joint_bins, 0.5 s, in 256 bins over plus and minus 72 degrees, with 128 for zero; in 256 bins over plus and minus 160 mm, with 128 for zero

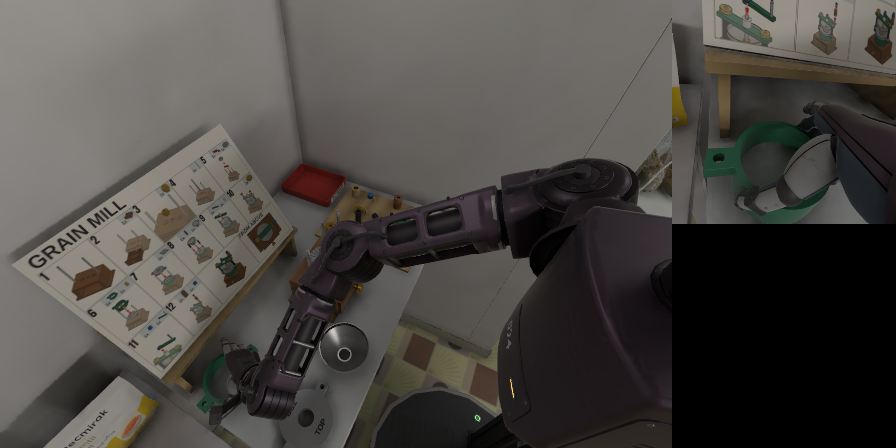R joints 65 -1 -114 65 25 -77 155, 564 50 32, 39 23 -89, 62 -78 8, 81, tips 28 -5 103, 13 119 82, 3 101 103, -12 97 100, -18 32 45. Torso joints 745. Base. Camera 262 182 742, 22 -63 -74, -96 -29 -4

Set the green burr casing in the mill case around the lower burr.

119 121 125 107 125 140 129 255 128 128 128 128 128 128 128 128 128 128 128 128 128 128 128 159 128 128 128
